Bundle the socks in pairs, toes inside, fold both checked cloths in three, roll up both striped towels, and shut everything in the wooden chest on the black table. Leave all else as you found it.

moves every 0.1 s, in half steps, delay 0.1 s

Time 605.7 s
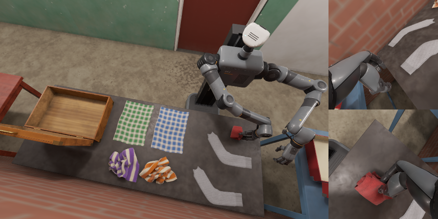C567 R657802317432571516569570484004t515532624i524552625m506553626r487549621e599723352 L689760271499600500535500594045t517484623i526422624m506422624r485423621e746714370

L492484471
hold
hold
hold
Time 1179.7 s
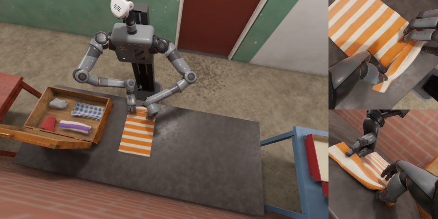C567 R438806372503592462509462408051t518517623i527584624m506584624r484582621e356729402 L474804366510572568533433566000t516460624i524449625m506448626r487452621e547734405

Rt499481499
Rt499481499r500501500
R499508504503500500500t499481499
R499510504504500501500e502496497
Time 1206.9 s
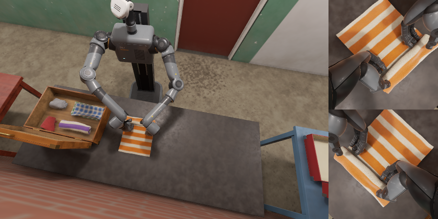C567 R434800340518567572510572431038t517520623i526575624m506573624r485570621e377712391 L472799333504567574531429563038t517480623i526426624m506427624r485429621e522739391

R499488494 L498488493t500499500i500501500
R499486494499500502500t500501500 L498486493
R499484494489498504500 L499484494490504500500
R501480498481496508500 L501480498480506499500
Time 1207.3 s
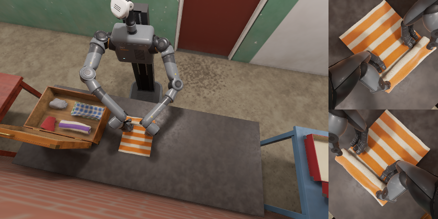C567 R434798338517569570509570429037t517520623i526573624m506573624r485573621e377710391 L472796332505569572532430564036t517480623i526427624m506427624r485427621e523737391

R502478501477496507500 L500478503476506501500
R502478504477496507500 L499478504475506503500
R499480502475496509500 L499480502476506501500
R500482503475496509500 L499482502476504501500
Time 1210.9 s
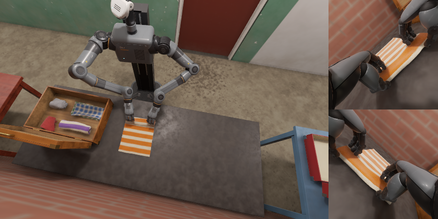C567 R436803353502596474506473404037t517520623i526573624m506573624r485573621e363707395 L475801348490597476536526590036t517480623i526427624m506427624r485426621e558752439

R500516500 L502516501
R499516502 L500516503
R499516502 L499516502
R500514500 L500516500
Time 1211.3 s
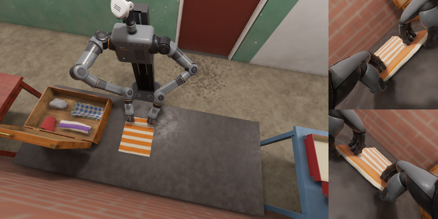C567 R436806353502596473506473404037t517520623i526573624m506573624r485573621e364710395 L475804348490597476536526590036t517480623i526427624m506427624r485426621e557754440

R500510500 L500512500
Rt500499500 Lt500501500
R500510497
Ri500500501 Lt500502501
Rt501501501i500499501m500498501r500497500 Lt500499501i500502500m500502500r500502500
R498510496497500500500t501503501i500496500m500496500r500495500 L501508496496500502500t500497500i500504500m500505500r500505500
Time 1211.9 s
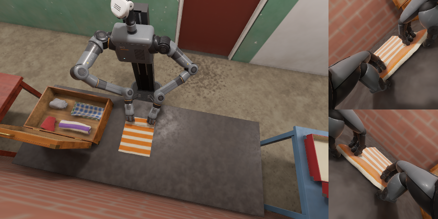C567 R436806353502596474506473404036t516522623i526573625m506573624r485573621e364710394 L475805348490596476536526589035t517479623i526427624m506427624r485426621e556754440

R498510493493502499500i499494500m500495500 L499510494493500502500t500496500
R499510492493502499500t501504500i499493499m500494499r500495500 L499510492495500503500i500504500m500505500r500505500
R499510489494500501500t500504500m500495500r500495500e507506498 L497510490496498502500t500497500i500504500m500505500r500505500
R499510489t500504500i499494500m500495500r500495500e511502496 L497508490t500497500i500504500m500505500r500505500
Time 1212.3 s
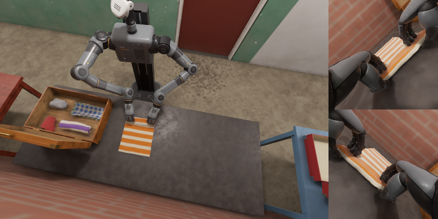C567 R436806352502595470505470405027t517525623i525568625m506568624r486568621e364711394 L474805347488595472536530588027t517475623i526431624m506432624r485432621e555756442

R499510489t500503500m500495500r500495500 L499508492500500500500i500504500m500504500r500505500
R499508489t500503500i500496500m500495500r500495500 L499508489t500497500i500504500m500505500r500505500
R499508489t500503500i499494500m500495500r500495500 L499508489i500504500m500505500r500505500
R499508492t500504500i499494500m500496500r500495500 L499508492t500497500i500504500m500504500r500505500
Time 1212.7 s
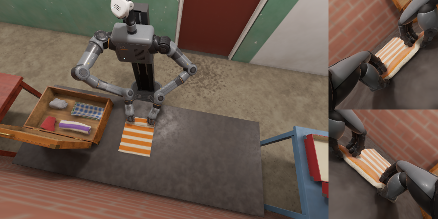C567 R436807351502595469506469405017t517529623i525562625m506562624r486561621e365711394 L474805346488595471536531588019t517472623i525436624m506437624r486438621e555757441

R499508492t500504500m500496500r500495500 L498508493t500497500i500503500m500505500r500505500
Rt500505500i499493499m500495500r500495500 L498508493t500496500i500504500m500505500r500505500
Rt500501500i499493499m500495500r500495500 L499508494t500496500i500504500m500505500r500505500
Ri499493500m500495500r500494500 Lt500496500i500504500m500505500r500505500
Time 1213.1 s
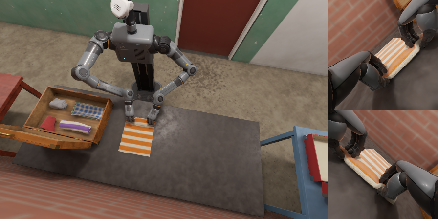C567 R436806350502595469506468405013t517529624i524558625m506559625r487556621e365711394 L473805345488595471536531588013t517470623i525441624m506441625r487443621e554757440

R498510496i500498499m500494499r501494500 Lt500495500i500504500m500506500r500505500
Rm500493499r501494499 Lt500499500i500505500m500501499r501506500
Rt500505499i500498499m500498499r500495499 Li499505500m500500499r501506499
Rt502520494i499486496m500495497 Li499506500
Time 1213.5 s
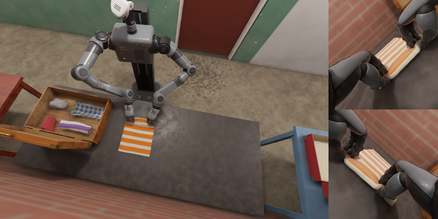C567 R436806349502595468506468405013t517527624i524556625m506555626r487551622e365711394 L473804345488595471536532588010t518470624i524443625m506443625r487448622e554757440

Rt504535486i498477491m500491494 Li499507499r500504499
Rt506544478i498472486m500487493 Li499508498
Rt504539480 Lt501481494i499511495m500505498r500501499
Ri498474487m500488494 Lt503466487i498519491m500509496
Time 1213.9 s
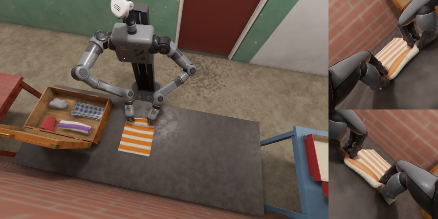C567 R436806349502595468506468405003t518534623i524552625m506554624r487549621e365711394 L473804345488595471536532588010t518471624i524446626m506443625r487450622e554757440

Rt504538480i498473487m500487494 Lt505457478i498525486m500512494
Rt504538480
Rt504540479i498473486m500487494 Li498527486m500513494r500502500
Rt505541479i498473486m500487494 Lt505462480r500503500
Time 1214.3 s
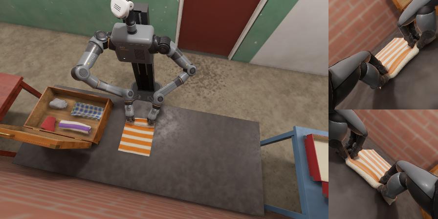C567 R436806349502595468506468405002t518534623i524551625m506553624r487549621e365711394 L473804345488595471536532588003t518464623i524446625m506443624r487450621e554757440

R498510503 L505510504e504494501
R502502527m500486493 L507504526t505462479i498529486m500514493e513490516
R506496551t505541478i498472485 L510498549t505462479e521486535
R508494557 L512494558
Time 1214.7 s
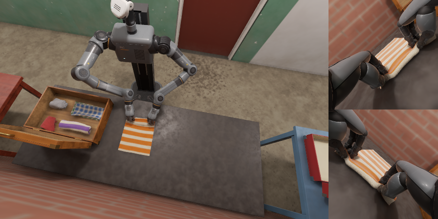C567 R437806353502595468506468405002t518534623i524551625m506553624r487549621e365711394 L474804348488595471536532588002t518463623i524446626m506443625r487450622e557755443

R507496552 L512496553
R506496538 L508498535t505461479i498529485m500514493
R503496522503500500500 L505496519503500500500
R499492504514500498500r500499500e494476501 L501492506514500498500
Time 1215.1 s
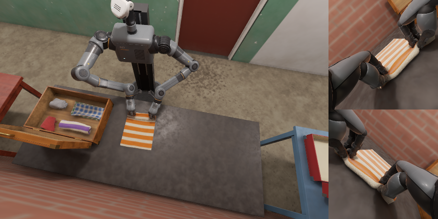C567 R438804362502595469506469405002t518534623i524551625m506552624r487549621e365712394 L475803358488595471535531588002t518464623i524446626m506444625r487451622e559753450

R497488495525500497500 L501488496524500496500m500515493
R497484488529500495500 L501484486529500495500
R495486483531500496500 L501484480531500494500i498529485
R495486478531500496500t505542478 L497486478531500494500t505460478
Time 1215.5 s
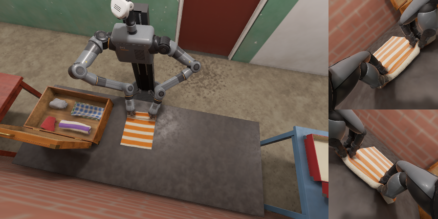C567 R438802362504599486505486401002t518534623i524551625m506552624r487548621e361704396 L476800357490599488536515592002t518464623i524447626m506445625r487451622e561746437

R493488474531500496500e496456505 L497486472532500495500i498529485
R494488469529498495500e499456504 L496488469532500495500
R494490469529498495500e506462502 L498490468531500494500
R493494467532500495500e517462498 L496492466531500494500
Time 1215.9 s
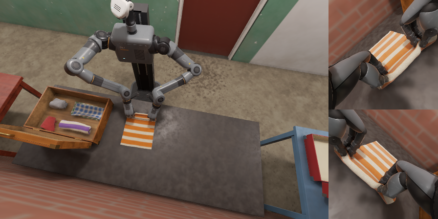C567 R437800357508599508505508400001t518534624i524551625m506552624r487548621e361696397 L475798352495599511536492593001t518464623i524447626m506445625r487452622e558742423

R492496465531500496500 L495494465529500495500
R492500465531500496500 L496498463529500495500
R492500465531500496500 L494500462529500495500
R495502465531500496500 L494504462529500495500
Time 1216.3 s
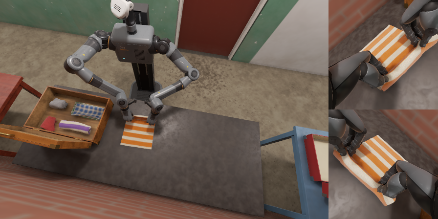C567 R435799350511594531506531405001t518533624i524551625m506551624r487548621e367690395 L474797345498594533535470589001t517464623i524447626m506445625r487452622e550740411

R493506467529500495500 L496506466529500495500
R494510472529500495500 L495508471529500495500
R494510475531500496500 L496510473531500494500
R496512479531498496500 L496512476531500494500
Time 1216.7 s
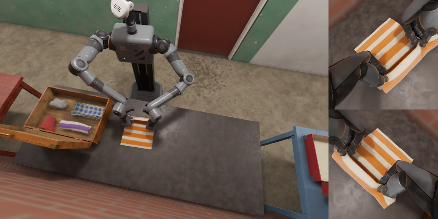C567 R434800343515585551507550414001t518533624i524551625m506551624r487548621e372697392 L473798339501585553534449579001t517464623i524448625m506445625r487452621e538740400

R498514483531498496500m500488494 L498514480529500495500
R497516488529500495500t505543477 L498516486529500495500
R499514492528500494500 L499514492527500496500
R498510496518500497500m500488494 L498508496515500497500
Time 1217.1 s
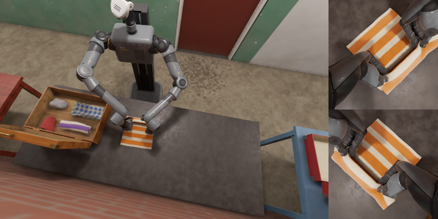C567 R434803340518571568509568427001t518533624i524550625m506550624r487548621e378710391 L473801335504570571532432565001t517464623i524448625m506445625r487452621e525739393

hold
hold
hold
hold
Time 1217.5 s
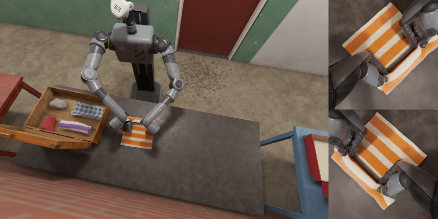C567 R434803340518567572509572431001t518533624i524550625m506550624r487548621e379712391 L473801335504567574531429563001t517464623i524448625m506445625r487452621e524739392

R498496499t505543478i498474486 L501498498t506461480
R498494499t503532487i499485493m500497497r499506501 L501496498t504472488i499517492m500506496r499494501
R498492499t500507497i501506500m500512500r499514501 L501492498t501497498i501493500m500491499r499486501
R498492499t499488500i502520500m500519501r498524500 L500492497t500515500i502481499m500487499r498477500
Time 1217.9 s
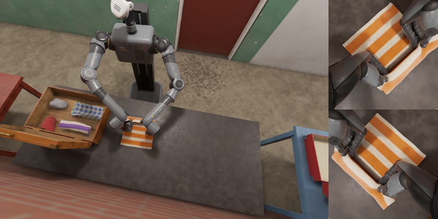C567 R434803340518567572509572431002t518534624i524551625m506552624r487550622e379712391 L473801335504567574531429563001t517464623i524447626m506444625r487449622e524738392

R501490496t499483500i502521500m500516500r498518500 L498490496t500519500i502480499m500484499r498482500
R501488493t499481500i502522498m500516500r499509499e507494498 L498488493t500520501i502480498m500486500r499491499
R501488493t500492500i501509499m500508500r499506499e510488497 L498486493t500509501i501492500m500492501r499494499
R499488494t500499500i500502500e503492500 L498486493t500502500i500499500
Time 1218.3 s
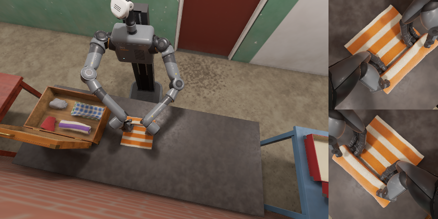C567 R434800339518567572509572431039t517519623i526575624m506572624r485570621e380710390 L473799334504567574531429563039t517481623i526425624m506426624r485430622e523737391

R499488494 L499488494t500498500
R498486493499498502500 L499486494m500501500
R498484496490498503500i500499500 L498484496490502500500
R501480498481496505500 L498480499480504499500
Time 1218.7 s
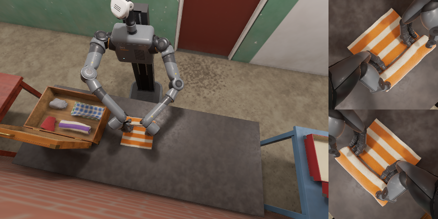C567 R434798337517568571509571430039t517519624i526574625m506575625r485574621e379708390 L472796332505567574531429563038t517481623i526426625m506425625r485426621e524736391

R500478503475496509500 L500480503476506501500e544492515
R502478504475496509500 L499478504475506503500
R502480501477496507500 L499480502476506501500
R502482501477496507500e493448509 L499482502476506501500
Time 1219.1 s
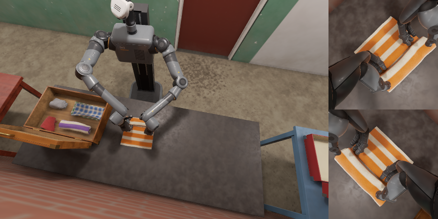C567 R434793337511580559508558419039t517519624i526574625m506575625r485574621e375698392 L472792332507580560535442574038t517480623i526426625m506426625r485426621e533735394

R501484511473498509500 L503484510472504503500
R501484524469500506500 L505486522469502504500
R504486531468500505500 L506488531471500505500
R504486531471500505500 L505488529471500505500
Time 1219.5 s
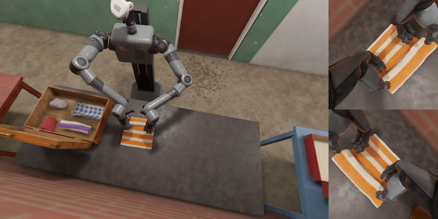C567 R434790340506591541507541409039t517519624i526574625m506575625r485574621e373684395 L473789334507591541537459583038t517480623i526426625m506426625r485426621e543735402

R504488531471500505500 L506490528471500505500
R503490528471500505500 L506490528471500505500
R503496528472500503500e484492508 L506494528472500506500
R503500528473500502500e479508504 L506500528473500504500
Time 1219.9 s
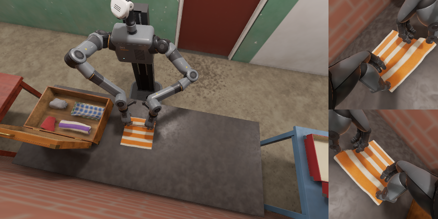C567 R435788345502598520506520402039t517519624i526574625m506575625r485574621e371679397 L474787340503598520538481590038t517480623i526426625m506426625r485426621e553735412

R503502528475500503500e479516501 L504504527475500503500
R503504528475500503500e486520499 L504506527476500504500
R504502527475500503500 L506506528475500506500
R504502527475500503500 L506504528476500504500
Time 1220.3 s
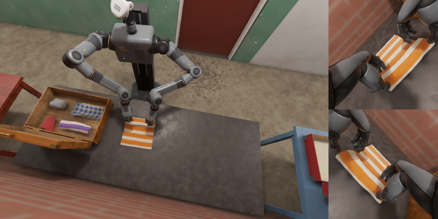C567 R435789351500600501506501400039t517519624i526574625m506575625r485574621e368682397 L475787345500600501539499592038t517480623i526426625m506426625r485426621e559737422

R503502515 L503502518486500502500
R501502506494500501500
L500502497500500500500
hold
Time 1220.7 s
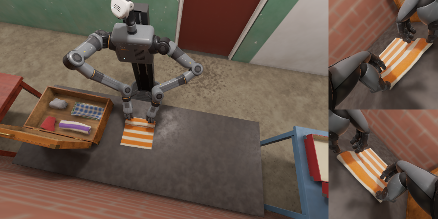C567 R436789354499600491506491401039t517519624i526574625m506575625r485574621e367684397 L475788348499600492539508592038t517480623i526426625m506426625r485426621e561738426

R501502498 L500502500499500502500
R501514498493500499500 L500514503492500504500
R500528497484500498500 L500528503487498507500
R500536497482500496500e493556489 L499534502484498508500
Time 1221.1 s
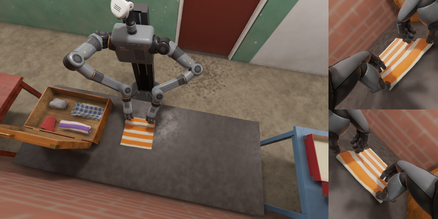C567 R436791353499599487506487401039t517519624i526574625m506575625r485574621e367688395 L475790348497599488538513591038t517480623i526426625m506426625r485426621e561741429

R499536494481500495500e489564491 L498534499483498509500
R499536494480500497500e491564493 L500534500483500509500
R501534496481500498500e491562495 L500532503485500509500
R501520498e493540499 L500522503491500505500
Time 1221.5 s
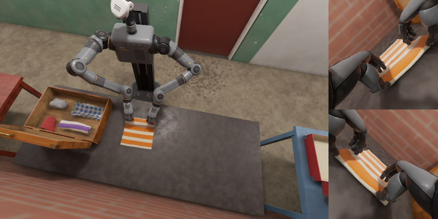C567 R435799352501596473506473404039t517519624i526574625m506575625r485574621e366702394 L475797347491597476536526589038t517480623i526426625m506426625r485426621e560748436

R500506500496500499500
L497500500
hold
R500502500 L500500500
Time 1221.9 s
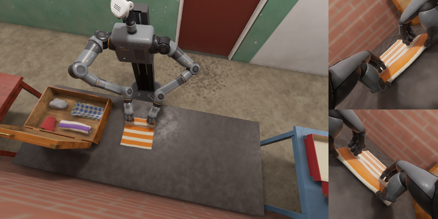C567 R436800351502595470506470405039t517519624i526574625m506575625r485574621e365704394 L475799347489596473536529589038t517480623i526426625m506426625r485426621e559750438

R500508500 L502506501
R500514500 L502514501
R500516500 L500518500
R500514500e496520502 L500516500
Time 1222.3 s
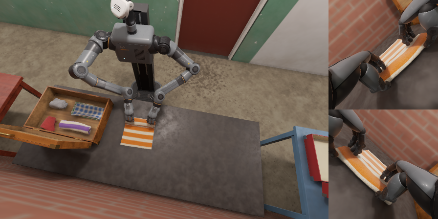C567 R436802351501595470506470405039t517519624i526574625m506575625r485574621e365706394 L475801347489596473536529589038t517480623i526426625m506426625r485426621e558751438

R500514500e492528504 L499514502
R500516500e488528506 L499516502
R500516500e495524503 L500516500
R500516500e503514500 L500516500
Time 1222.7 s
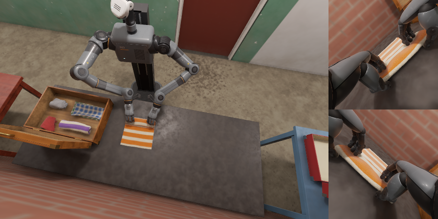C567 R436806351502595470506470405039t517519624i526574625m506575625r485574621e364711395 L475804347489596473536529589038t517480623i526426625m506426625r485426621e557753439

hold
Rm500499500
L500510497
hold
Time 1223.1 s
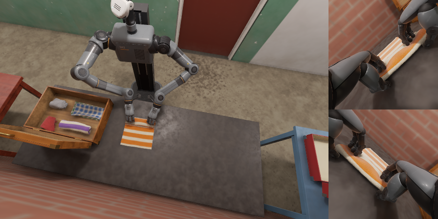C567 R436806352502595470506470405038t516521623i526574625m506574625r485574621e364711395 L475804347489595472536530589037t517480623i526426625m506426625r485426621e557753439

Rt500502501i500497500m500497500r500498500 Lt500499500i500502500m500503500r500503500
R498510496t500504500i499494500m500495500r500496500 L501510496499500502500t500496500i500505500m500505500r500505500
R498510493498502499500m500494500r500496500 L498510493
R497510490t501505500i499494500m500494500r500496500 L497510490i500505500m500505500r500505500
R497510490t500504500i499494500m500494500r500496500 L499508492500498500500t500497500i500505500m500505500r500505500
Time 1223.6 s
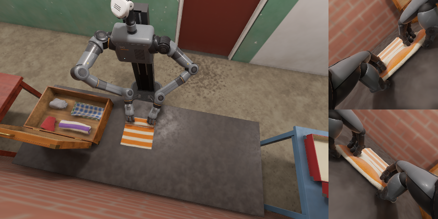C567 R436806351502595470505470405030t516524623i526570625m506570625r485571621e364712395 L474805347488595472536531588030t516476623i526430625m506430624r485430621e557754439

R497508490499500502500i499494499m500494499r500496500 L498508493i500504500m500505500r500505500
R499508492t500504500i499494500m500494500r500496500 L498508493t500497500i500504500m500505500r500505500
R499508492t500504500i499494500m500494500r500496500 L499508492t500497500i500504500m500505500r500505500
R499508492t500504500m500495500r500496500 L499508492t500496500i500504500m500504500r500505500
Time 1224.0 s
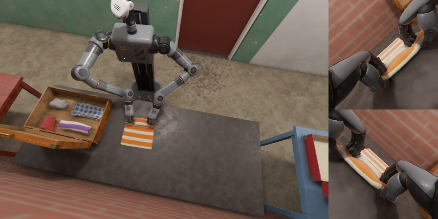C567 R436806349502595469505469405020t517527624i525564625m506564625r486566621e365712394 L474805345488595471535531588022t517474623i525435624m506436624r486436621e556755439

R499508492t500505500i499493500m500494500r500496500 L499508492i500504500m500504500r500505500
R499508492t500507500i499493500m500494500r500496500 L499510492t500496500i500504500m500504500r500505500
R498510493t500502499i499493499m500494499r500496500 Lt500496500i500504500m500504500r500505500
R497510495i499491499m500493499r500496500 L499510494t500496500i500504500r500505500
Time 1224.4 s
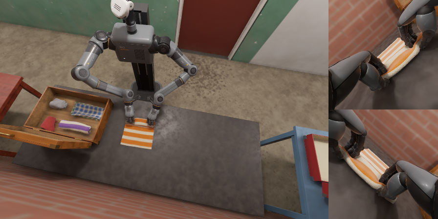C567 R436806348502595468505468405015t517527625i524558626m506559626r486561621e365712394 L473804344488595471535532588013t517471623i525441624m506441624r486442621e555755438

Rt500514496i499492497m500496498r501493500 Lt500495500i500504500m500504501r500505500
Rt502531490i499484493m500492496r501490500 Lt500494500i500504500r501506500
Rt505544481i498478488m500489494 Lt500493500i500505500m500504501r501506500
Rt505543479i498475487m500487494 Lt500497500i499506500m500505500r501507499
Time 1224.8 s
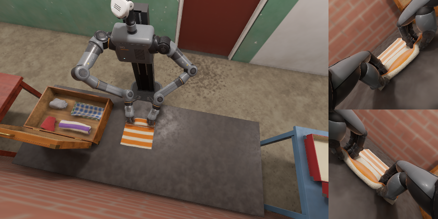C567 R436806348502595468505468405009t518531624i524556625m506557625r487554622e365712394 L473804344488595470535532588009t517469624i524443625m506444625r487446622e555755437

Rr501492497 Lt500498499i499507499m500506499
Lt501487497i499506498m500504498
Rt505541479i498474487 L503514500503500500500t503470490i499514494m500507496
Rt505541478m500486493r501493497 Lt506457480i498522489m500511494
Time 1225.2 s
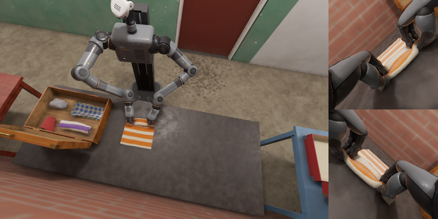C567 R436806348502595468505468405007t518533623i524556625m506557625r487552622e365712394 L473804344488595470535532588005t516468625i524446625m506447625r487450621e555755437

Ri498473486 Lt507455476i498525487m500513493
Rt505541478
hold
Li498526487m500514493
R498510503 L502514504
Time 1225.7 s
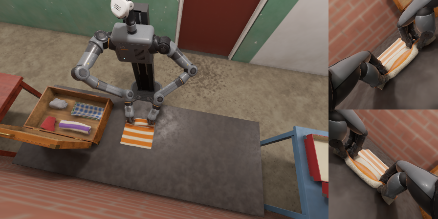C567 R436806348502595468505468405007t518533623i524556625m506557625r487551622e365712394 L473804344488595470535532588001t516463624i524446625m506446625r487450622e555755437

R502504527 L506506528
R506498553503500500500i498472486e497498500 L512498553t507458476e524482534
R507494565e500500500 L513494561i498526486
R508496557r501493497e504500498 L512496556
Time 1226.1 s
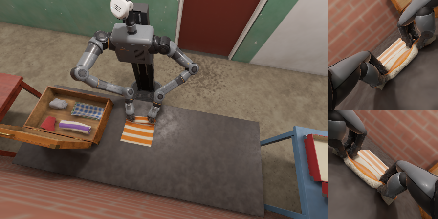C567 R437805356502595469505469405007t519534623i524556626m506556625r487550621e364712395 L474803352488595471535531588001t516463624i524446625m506446625r487451621e559752443

R505498539t504541478m500486493e503506500 L507498539
R501496524503500500500 L505496522503500500500
R498494509514500498500 L503492505512500497500
R497488495524500499500t505542478 L502488494525500494500
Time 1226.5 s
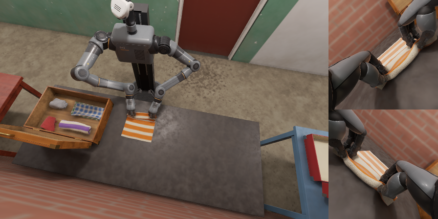C567 R438804362503596473505473404006t518533623i524556626m506556625r487549621e363711395 L476802358489596475535528589001t516463624i524447625m506446625r487452621e561749445

R496486486530500498500e482456506 L500484484531500494500
R495486481531500496500e485454506 L499484482532500495500m500515493
R494486475532500495500i498472486e489458507 L499484476531500494500
R494486472531500494500e492460507 L500488472531500494500i498525487
